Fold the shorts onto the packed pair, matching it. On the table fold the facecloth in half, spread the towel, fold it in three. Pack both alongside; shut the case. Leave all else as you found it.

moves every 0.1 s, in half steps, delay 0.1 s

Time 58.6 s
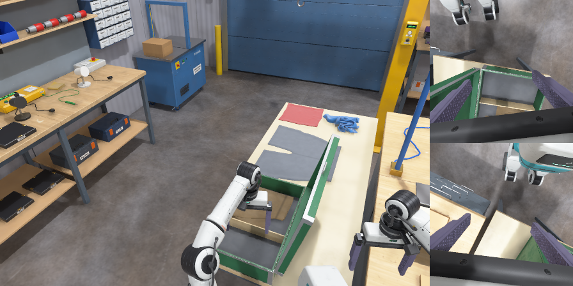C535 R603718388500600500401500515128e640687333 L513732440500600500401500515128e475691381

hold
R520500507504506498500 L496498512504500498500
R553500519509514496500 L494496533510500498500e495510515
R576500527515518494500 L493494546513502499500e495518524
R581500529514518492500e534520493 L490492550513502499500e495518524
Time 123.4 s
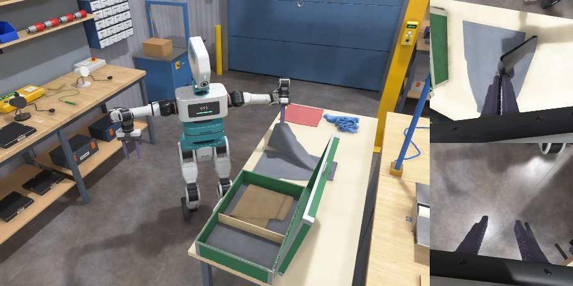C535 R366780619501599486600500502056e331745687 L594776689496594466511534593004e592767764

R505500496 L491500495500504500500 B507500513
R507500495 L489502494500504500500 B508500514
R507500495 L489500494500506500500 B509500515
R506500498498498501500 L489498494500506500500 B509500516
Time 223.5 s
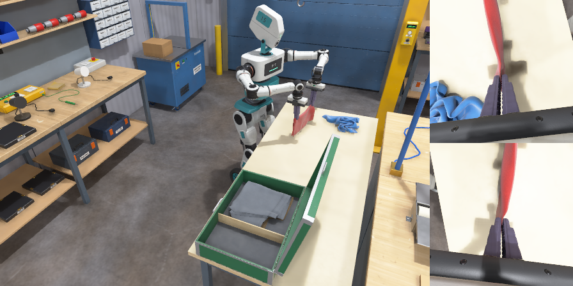C535 R630795736508599507577498436004e550734727 L669795783492599489422501563004e702725861

R511498454498492501500 L498500464499492498500
R512500456498490501500 L498500464497492499500
R514500455497490499500 L499500466497490499500
R513500453496492500500 L499500466497490499500
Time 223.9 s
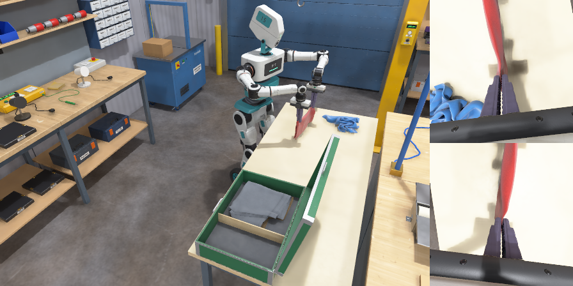C535 R633795726507600507581498442004e553733727 L668795775494599488419502559004e700725854

R511500454496492500500 L497500467499492498500
R511500454497492499500 L499500466500492500500
R511500454497490499500 L499498466500490500500
R511500454498490501500 L497498467497490499500
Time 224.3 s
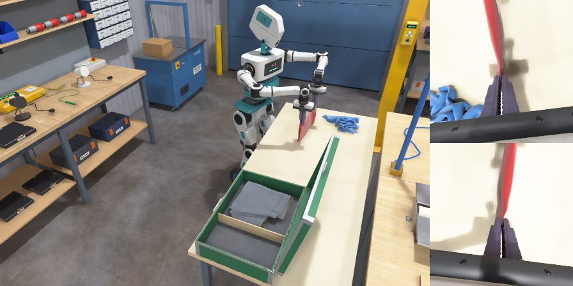C535 R635795716507600506584497447004e557733728 L668795768495599488415502553004e697725848

R512500456498492501500 L497500467497492499500
R511500454496492500500 L499500466499492498500
R504502457 L495502463
R497504460496498500500 L495504461497498497500
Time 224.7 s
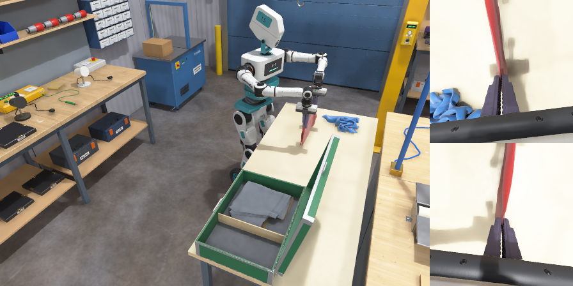C535 R638795706506600505588497452004e563732730 L667795760496599487412503548004e693725842

R492504460495500498500 L493504462
R493504462 L494504464
R493504462496498500500 L493504462498500496500
R493504462496498500500 L493504462
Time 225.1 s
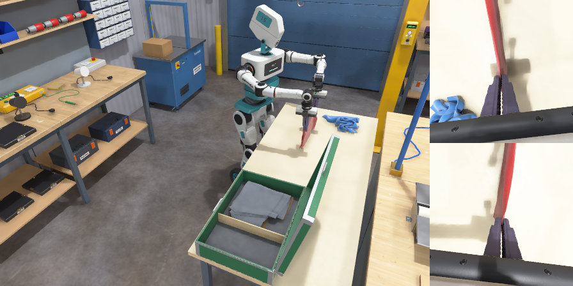C535 R636796698507600503588495452004e564732730 L666796752497599486412505548004e688726835

R493504462495500498500 L494504464
R494504464 L494504466497498497500
R495504478 L495502478
R499500492 L500500494499500498500
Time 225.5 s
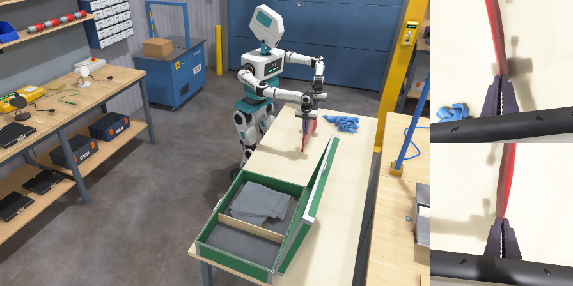C535 R634797690508600500588493452004e566732731 L664797744499599484412507547004e683727828

hold
R500500500498498501500 L500500500
hold
hold
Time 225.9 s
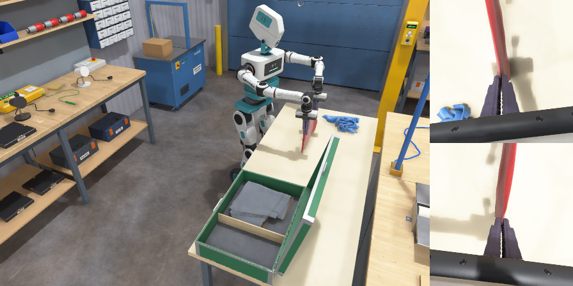C535 R634797690508600500588493453004e567732731 L664797744500599484412507548004e682727828

hold
L500500500500498500500
hold
hold
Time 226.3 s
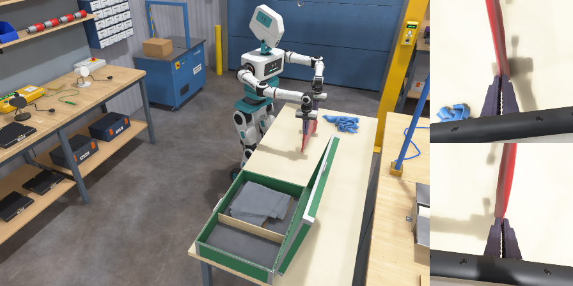C535 R634797690507600500588493453004e567732731 L664797744500599484412507547004e682727828

R493504503499500498500 L492506506
R486510508 L484510509499500498500
R480514510498500496500 L480514510
R480514510 L480514510499498498500
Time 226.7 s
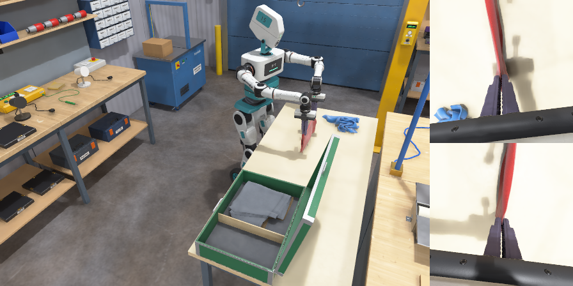C535 R632798691508600499588492453004e563733730 L661798745500599484412508547004e682728828

R480514510499498498500 L483514511499498498500
R482514509499498498500 L483514511499500498500
R480514510 L480514510499500498500
R480514510499500498500 L480512510
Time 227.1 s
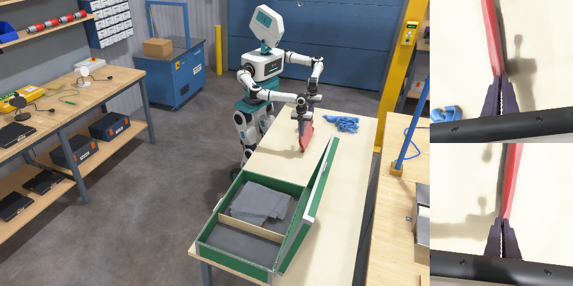C535 R628801693510599498588490453004e555735728 L657801748502599483412509547004e683728829

R480514510498500496500 L480514510499500498500
R480514510 L480516510498500496500e501498502
R479514511 L479516511e497496497
R479516511499500498500e471504497 L479514511
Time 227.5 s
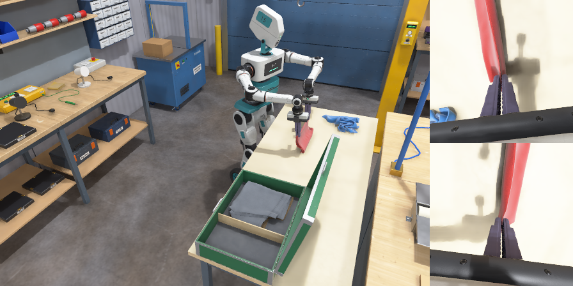C535 R624804695512599497588488453004e548737727 L653805750504598483412512547004e683729829

R479516511e464498497 L480514510499500498500e501502497
R480514510498498496500 L479514511
R480516510 L479516513499498498500
R479514511499500498500 L480512510498498496500
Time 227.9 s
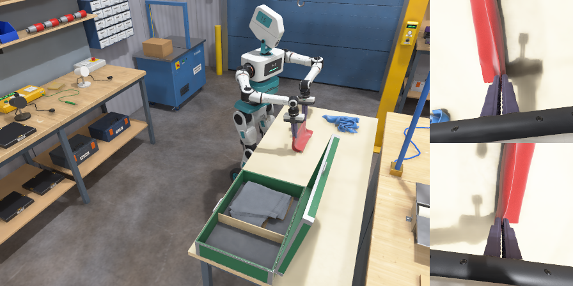C535 R619808698513599496588487454004e541738726 L648808752505598482412513547004e683729828

R479514511499500498500 L479516511
R479516511498500496500 L479516511499500498500
R480516510 L479514511
R479516511499500498500 L479516511499500498500
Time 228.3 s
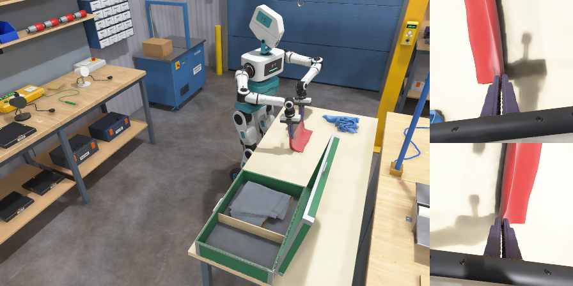C535 R615811700515599496587485453004e534739726 L644811755506598481412515546004e682730828

R479516511499500498500 L479518513498500496500
R479518511498500496500 L479518513498500496500
R479520511 L477518512
R479520511498500496500 L479518511499500498500
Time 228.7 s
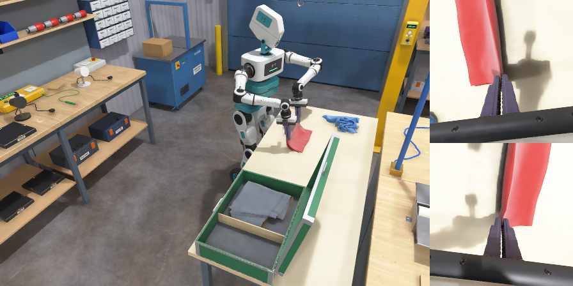C535 R610815703517598495587483453004e528740727 L639815757508598480413517546004e681731827

R479520511 L479520511498500496500
R477518512499498498500 L477520512
R477518512498498496500 L477520512498500496500
R477520512 L479520511
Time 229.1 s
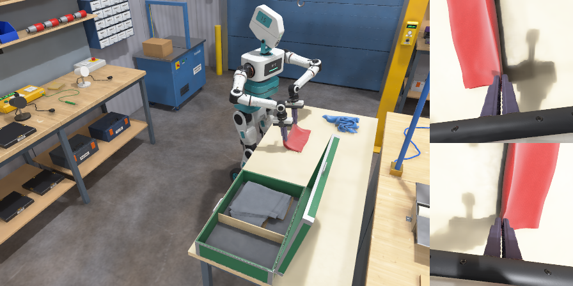C535 R605819705518598494587481454004e522742728 L634819760510597480413519546004e679733825

R479520511498500496500 L479520511499500498500
R480518510 L479518513499500498500
R479518511499500498500 L479516511497500497500
R480516510497500497500 L480514510
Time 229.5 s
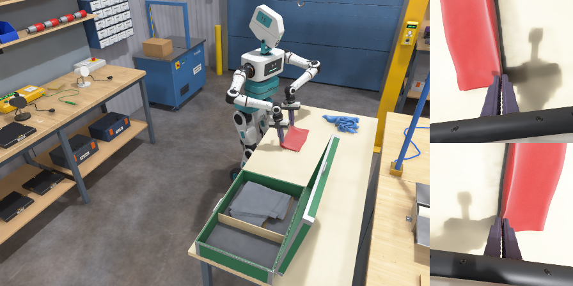C535 R601823708520598493586479454004e516742730 L630823762512597478414521546004e677735823

R482514509 L482514509498500496500
R482514509498500496500 L482514509
R482514508 L482514509498500496500
R484512509498500496500 L482512509
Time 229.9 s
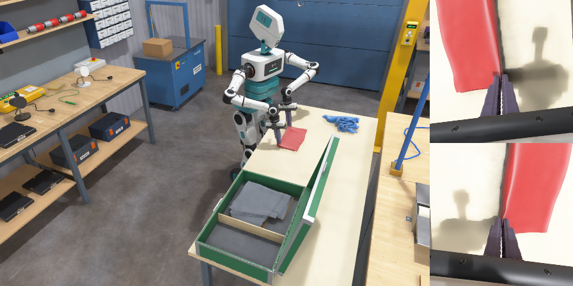C535 R596827710522597492586477454004e511743732 L626827764514596477414523546004e674737821

R489508505 L490508506499500498500
hold
R500500500
hold
R500500500500500500512 L500500500500500500512
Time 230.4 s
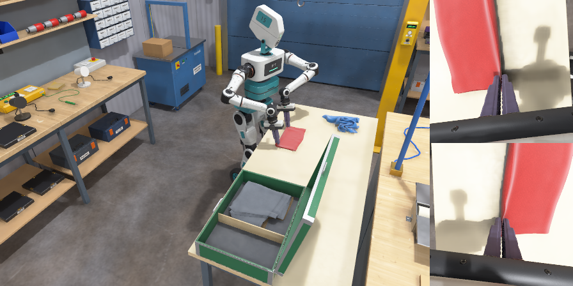C535 R595828711523597491585476454004e508743733 L624828765514596477414524546004e673738820

R498502501 L498502501
R496504502500500500526 L497504503499500498526
R493502503 L495502504
R493496503500500500514 L493498503500500500529
R491488504 L489488505
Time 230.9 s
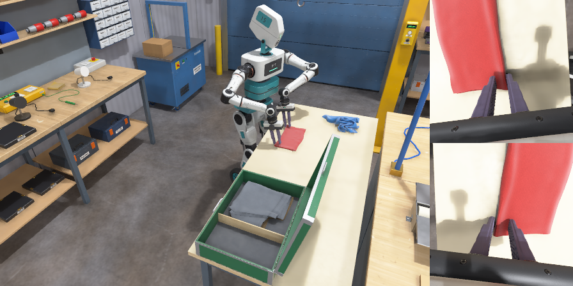C535 R594829711523597492586476454030e508743733 L623829766515596476414525546030e672738820

R490478506500500500504 L488478507500500500504
R492470506501500502500 L490470506501500502500
R493464505502500504500 L493464505502500504500
R496462506502500506500 L497462503502500504500
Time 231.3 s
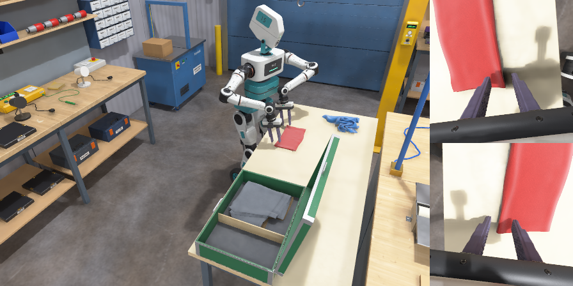C535 R592824712523597492586476454044e505741734 L621824767514596477414524546044e672736820

R498460505504500505500 L499460503503500503500
R507456501504500505500 L507454501504500505500
R518450497507500506500 L518450497504500509500
R524448495508500508500 L524448495504500509500
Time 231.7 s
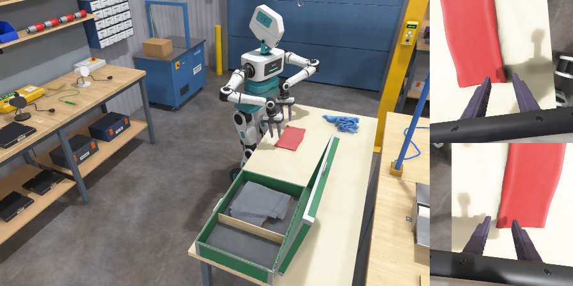C535 R591816713520598494586480454044e506739733 L620816768512597478414521546044e675731822

R524448495508498508500 L524448495506500508500
R524448495507498506500e541482485 L522448495505500507500
R522450495507500506500e538480487 L522452495503500507500
R514470498 L514470498
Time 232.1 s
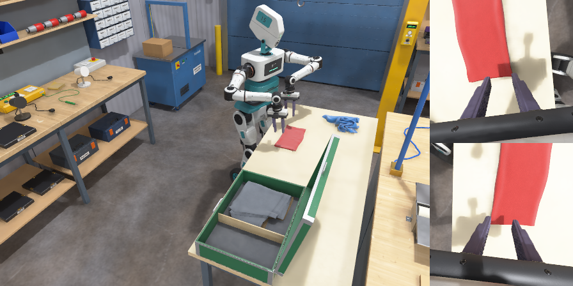C535 R597804712514599500588487453044e514736730 L626803767505598482413513547044e680726826

R504492500501500502500
hold
hold
hold
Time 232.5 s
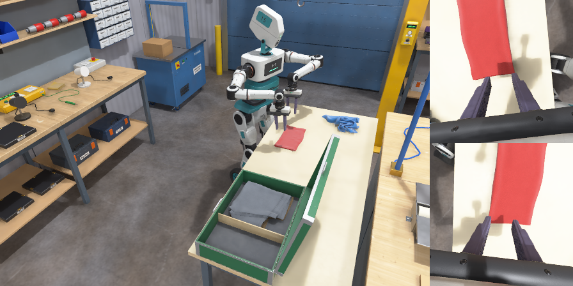C535 R598800712512599501588490453044e517735729 L628800767503598482412511547044e682725828

hold
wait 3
R518496518496490502500 L533494517506512498500
R538490539494480502500 L565490532508522494500
R545486546493474503500 L581488538507526495500
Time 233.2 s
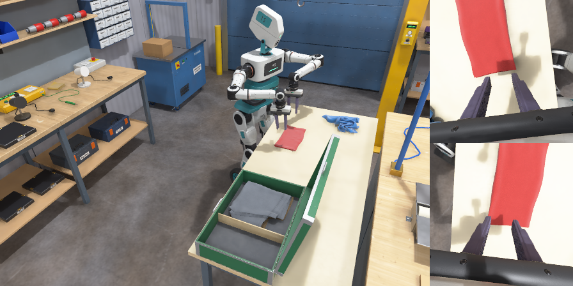C535 R601799715512599500590489458044e518735728 L632799769503599485415511552044e683725829

R544486544493474505500 L577488540508528494500
R542488543493476505500 L576486538508528494500
R542488543493476503500 L576486538508528494500
R542488545493476503500 L577488540510526494500e527486549
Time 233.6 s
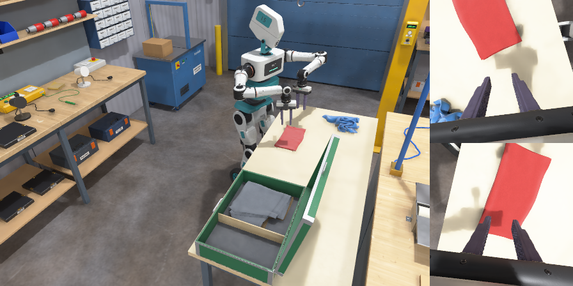C535 R611796724509600497597491476044e528734726 L649796777504599489429511569044e693723841

R544486544493474503500 L576488538510526494500e525486550
R544488543493474503500 L578488537508526492500e523492551
R544488543493476503500 L579488539508528492500e521494552
R542488545493476503500 L577488540510528494500e517494547
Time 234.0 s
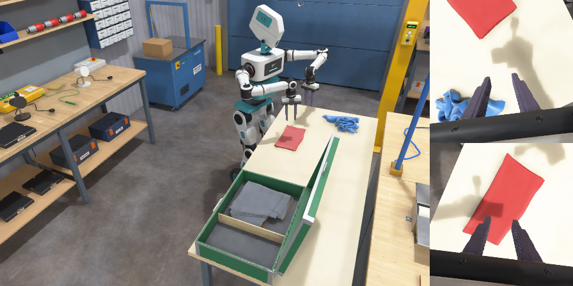C535 R620794734507599493600492496044e540732726 L666793785507600494445509583044e699721853

R542486543493476503500 L578486537510526494500e515494546
R542488543495476504500 L578488537508526494500e513494547
R544488544495474504500 L578488537508528492500
R544486544493474503500 L578486537508528492500
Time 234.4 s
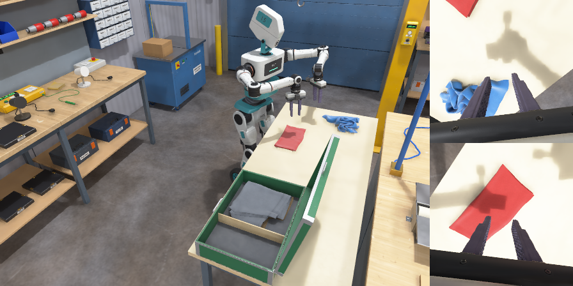C535 R630791743506599489599496514044e553730727 L684791794511599498464505593044e702720864

R544486543493476503500 L578486537510526494500
R544488543493476503500 L578488537510526494500
R544490543494474502500 L575490534508526492500
R548494543495472498500 L565494516503524492500
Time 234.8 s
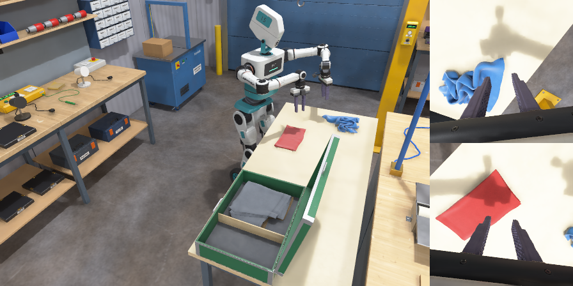C535 R639788753506599485594500533044e566728731 L701788802515599502483500599044e704719873

R551500544493472494500 L554500499501520491500
R552506541494470492500 L550506490500518489500
R552506541495470493500 L549506488499518492500
R552506543495470493500 L549506488499518492500
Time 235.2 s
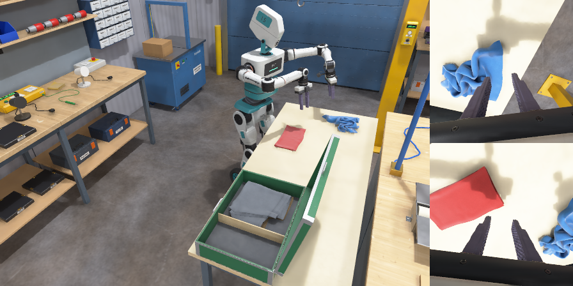C535 R651788762513598482585498553044e576727736 L713788801522598500499500600044e705720876

R553506545494470492500 L549506488498516490500
R552506543494470492500 L547506487496516491500
R552504543497470493500 L547504487497518493500
R552504543497470493500 L547504489499518492500
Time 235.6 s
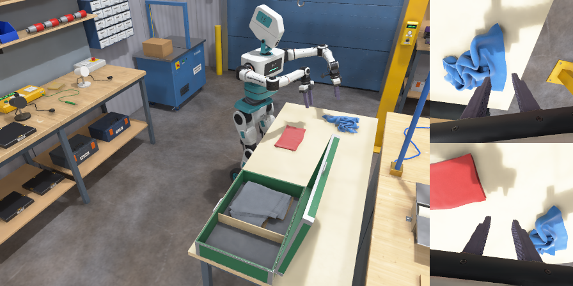C535 R662789772522596482570497571044e584727741 L723789799527596495512502599044e705721877

R551504544494470492500 L549506488498518490500
R551506544494470492500 L549506488498518490500
R551506544495470493500 L547504489499518492500e500500500
R552504543495470493500 L547504487499518492500e499496498
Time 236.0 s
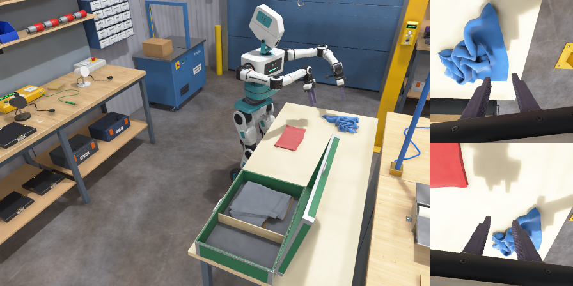C535 R674791781530594485552497585044e591728747 L734790796532594490526501597044e705723878

R551504546494470492500 L547504487496516491500e501502502
R551504546496470491500 L547504489496516491500
R551504546496468491500 L547504489499518492500
R551506546495470493500 L549504486499518492500
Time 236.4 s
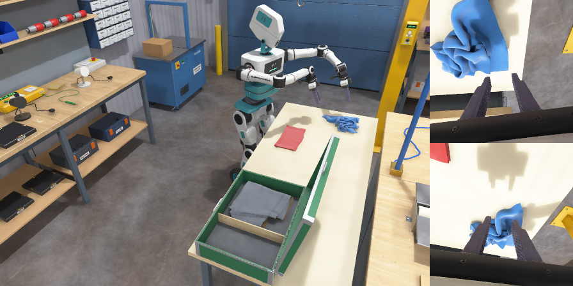C535 R685791791538592489531498595044e598729753 L744791794536592484538501592044e705723878

R547504541495472493500 L544504486499516492500
R530502526498482494500 L527502493498510494500
hold
hold
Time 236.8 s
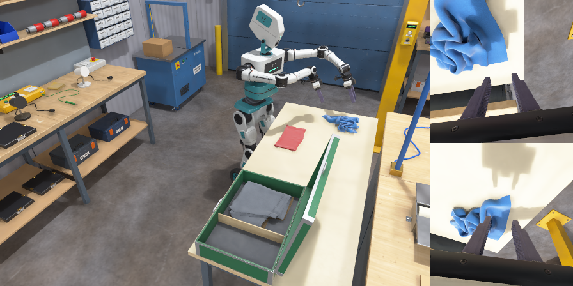C535 R693792798543590494514500599044e602731760 L752792792538590480547500588044e705725877

hold
L501502502
R500510500e500508500 L501512502e500510500
R500526500e500524500 L500526500e500526500
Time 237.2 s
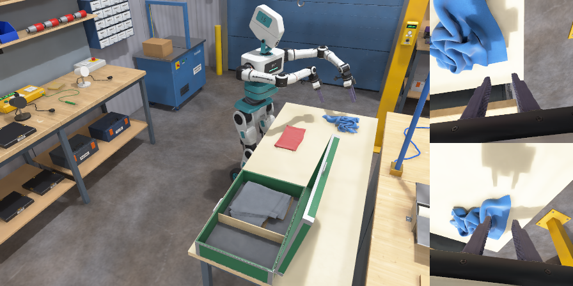C535 R693792798543590494514500599044e602731759 L752792792538590480547500588044e705725877

R500540500e500538500 L499540498e500538500
R500548500e500544500 L500548500e500542500
R500550500e500546500 L500550500e500544500
R500540500e500540500 L499540498e500540500
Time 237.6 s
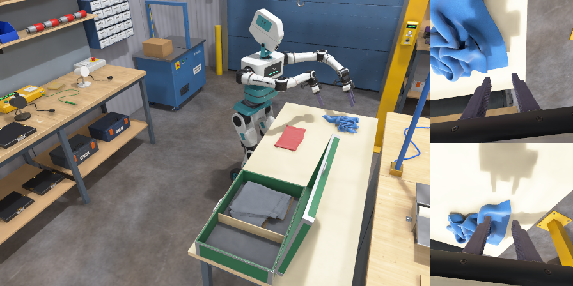C535 R693802798543590494515500599044e602738759 L752802792538590480547500588044e705732877

R500528500e500532500 L499530498e500534500
R500516500e500522500 L500516500e500526500
hold
hold
